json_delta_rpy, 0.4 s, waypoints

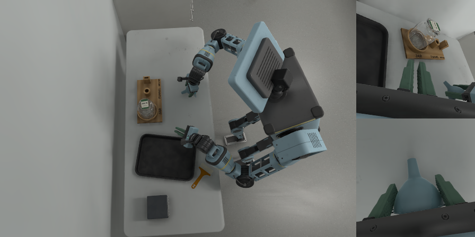R 410 -318 64, 19 -4 -98, 0 -100 4, 71. L 555 -37 186, 52 -69 -50, -52 -72 46, 8. Base. Camera 649 393 1562, -8 -34 -94, -97 25 -1

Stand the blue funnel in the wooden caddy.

{"right": {"position": {"x": 41.4, "y": 0.3, "z": 38.1}, "rotation": {"roll": 11.3, "pitch": 8.9, "yaw": -19.8}, "grip": 0.56}, "left": {"position": {"x": -0.3, "y": 0.1, "z": 0.1}}}
